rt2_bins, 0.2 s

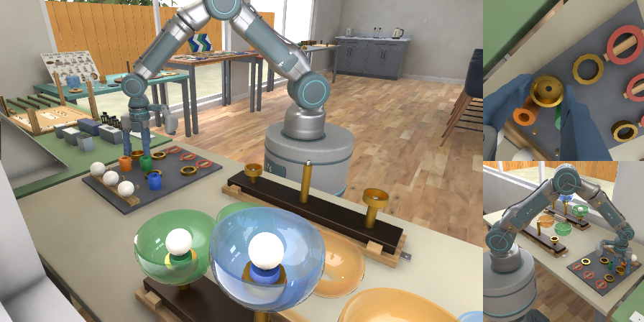R 598 -189 45, 0 0 -100, -86 51 0, 52. Base. Camera 737 805 484, -43 -79 -44, -88 47 1

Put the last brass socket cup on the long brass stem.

0 126 136 148 128 128 128 130 128 128 128
